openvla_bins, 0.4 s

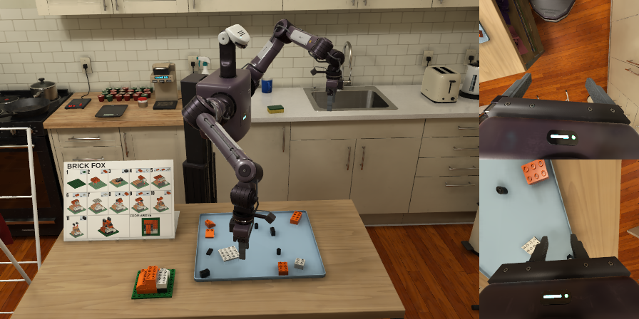R 14 299 1403, 1 90 44, -21 44 -88, 44. L 412 -250 1927, 2 89 45, 30 -43 85, 110. Base. Camera 993, -2 -90 -44

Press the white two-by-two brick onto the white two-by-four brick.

201 124 141 129 141 134 103 128 128 128 128 128 128 255 128 128 128
